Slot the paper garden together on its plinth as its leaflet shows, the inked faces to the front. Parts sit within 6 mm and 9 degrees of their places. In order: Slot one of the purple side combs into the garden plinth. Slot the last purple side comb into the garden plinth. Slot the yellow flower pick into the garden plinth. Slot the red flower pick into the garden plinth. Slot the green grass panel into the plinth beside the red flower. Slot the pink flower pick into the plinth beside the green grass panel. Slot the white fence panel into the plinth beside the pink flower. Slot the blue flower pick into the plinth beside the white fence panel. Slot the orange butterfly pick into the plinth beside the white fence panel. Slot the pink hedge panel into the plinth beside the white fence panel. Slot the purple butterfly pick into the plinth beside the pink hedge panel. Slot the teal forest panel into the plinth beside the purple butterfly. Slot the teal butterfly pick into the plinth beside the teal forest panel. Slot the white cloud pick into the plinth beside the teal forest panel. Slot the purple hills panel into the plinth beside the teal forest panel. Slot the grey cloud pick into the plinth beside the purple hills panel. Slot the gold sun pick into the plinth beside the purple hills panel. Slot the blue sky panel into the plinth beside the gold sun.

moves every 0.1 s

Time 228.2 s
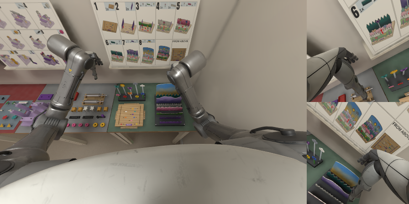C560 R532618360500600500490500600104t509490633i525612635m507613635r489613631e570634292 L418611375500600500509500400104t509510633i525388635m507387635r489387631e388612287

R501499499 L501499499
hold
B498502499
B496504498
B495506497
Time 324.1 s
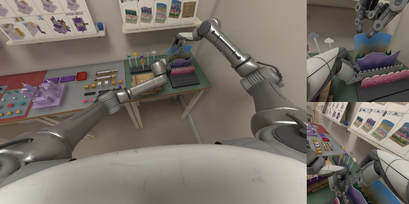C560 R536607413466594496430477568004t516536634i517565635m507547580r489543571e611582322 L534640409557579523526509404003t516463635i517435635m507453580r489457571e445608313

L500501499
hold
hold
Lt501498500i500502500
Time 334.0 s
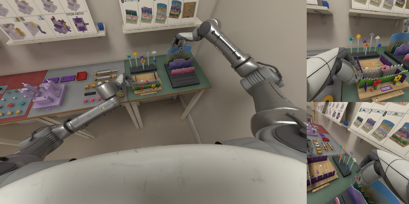C560 R536607413466594496430477568004t516536634i517565635m507547580r489543571e611582322 L467638371557578527526514405003t516462633i517434635m507452573r489456566e382618272

R497501499501502500500 L497495498t500502501i500501501m500503505r500501506
R493506500502505499500 L492488497t500502501m500502504
R488512501503508497500 L487479500499503500500m500501504
R483517503504512496500 L483471505497507501500r500500501
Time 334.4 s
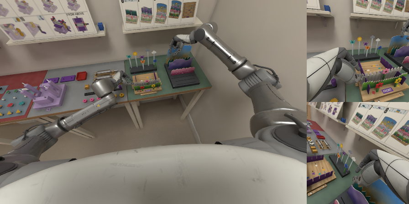C560 R533610414468595502436477573004t516536634i517565635m507547580r489543571e611584322 L463631372558578525523513404004t516464634i517435636m507454578r489457571e378614273

R478520504505515496500 L479473512494512503500m500499502
R476520504506516496500 L474480519493516504500t500499500
R474517504507516496500 L469487524492517504500
R472514505507516496500 L466492526491517504500m500499501
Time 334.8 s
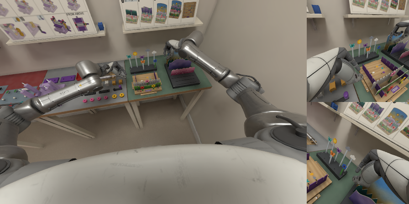C560 R523619417476596516453474585004t516536634i517565635m507547580r489543571e603595320 L452625379556583503500503400003t516464634i517435636m507454579r489457571e366589283

R470509506506516496500 L465493527492517504500
R470506506506516496500 L465493527493516504500
R470504506507516496500 L471492523494513503500
R473506506506515496500 L480492515495509502500
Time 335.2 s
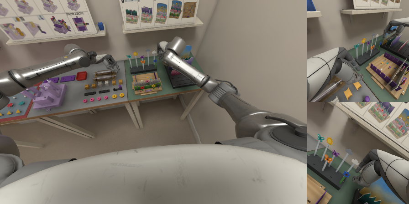C560 R511621421486595528472469591004t516536634i517565635m507547580r489543571e587605322 L439623389551584483479493402003t516463634i517435636m507453580r489457571e364566295

R477507504505513496500 L490495508497506502500e508489514
R485507502504509497500
R492505501503506498500 L500498500
hold
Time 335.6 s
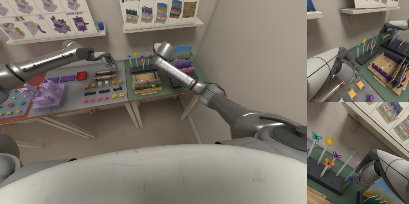C560 R506624423494594534482466592004t516536634i517565635m507547580r489543571e575609322 L437622391550584480475491403003t516463634i517435636m507453580r489457571e366562298

L501499499
hold
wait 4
R502499499 L502498498
hold
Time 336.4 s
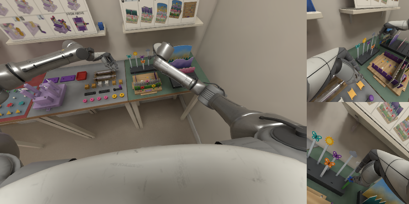C560 R506624423494594534482465592004t516536634i517565635m507547580r489543571e575609322 L437622390549585480476491403003t516463634i517435636m507453580r489457571e366562298

R502499499
hold
hold
R501505498
R501511498
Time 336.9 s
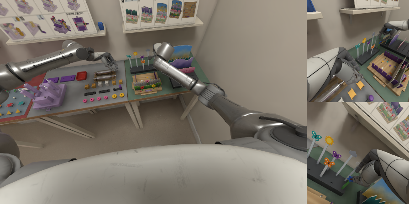C560 R506625423494594534482465592004t516536634i517565635m507547580r489543571e575609322 L437622391549585480476491403003t516463634i517435636m507453580r489457571e366562298

R502513498
R502511499
R501505499
R501501499
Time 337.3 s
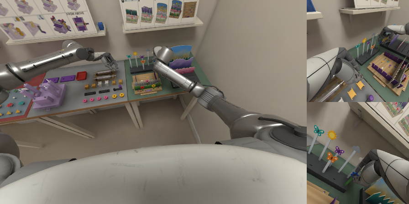C560 R506630423494594534482465592004t516536634i517565635m507547580r489543571e574611320 L437622391549585480476491403003t516463634i517435636m507453580r489457571e366562298

L501499499
hold
Rt500501500i500499500
Rt501504500i500496500
Ri500495500
Rt500504500i500495500
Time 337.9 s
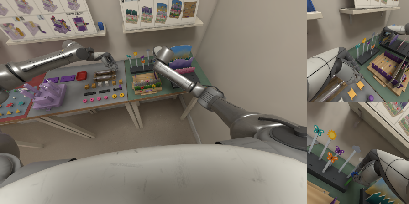C560 R506630423494594534482465592000t517539634i517562636m507547580r489543571e574611320 L437622391549585480476491403003t516463634i517435636m507453580r489457571e366562298

Rt500503500i500495500
Rt501503500i501495500
Rt501503501i501495500
Rt500499500i500498499
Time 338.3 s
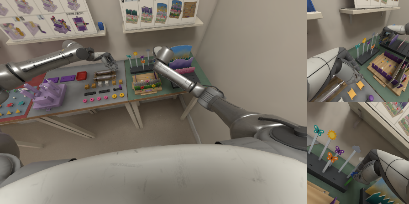C560 R506630423494594534482465592000t517542635i518558636m507547580r489543571e574611320 L437622391549585480476491403003t516463634i517435636m507453580r489457571e366562298

Rt501516493i503482492m500500499r500500499
Rt504533483i506468482m500500496r500500497
Rt506543474i509459472
Rt506543475i509461473m500500497r500500497
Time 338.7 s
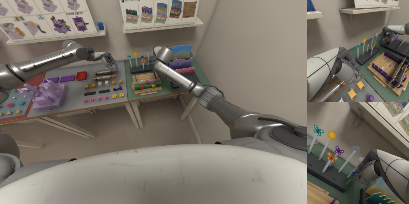C560 R506630423494594534482466592000t517543633i518555635m507547576r489543569e574611320 L437622390549585480476491403003t516463634i517435636m507453580r489457571e366562297

Rt506541476i509460473m500500497r500500497
Rt505540476i509459472m500500497r500500497
R501498499t505540477m500500497r500500497
R501495499t505540477m500500497r500501497
